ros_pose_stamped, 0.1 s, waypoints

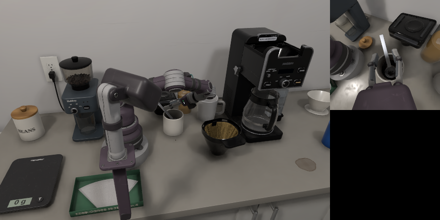R 191 115 125, -62 56 -55, 67 74 0, 36. Camera 32 -668 601, 15 84 -53, 98 -17 0
pose: {position: {x: 0.1914, y: 0.1149, z: 0.1254}, orientation: {x: -0.319, y: -0.820, z: -0.172, w: 0.444}}
gripper: {position: 0.0364}

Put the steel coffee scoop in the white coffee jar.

pose: {position: {x: 0.2126, y: 0.0969, z: 0.1954}, orientation: {x: -0.316, y: -0.819, z: -0.174, w: 0.446}}
gripper: {position: 0.0397}
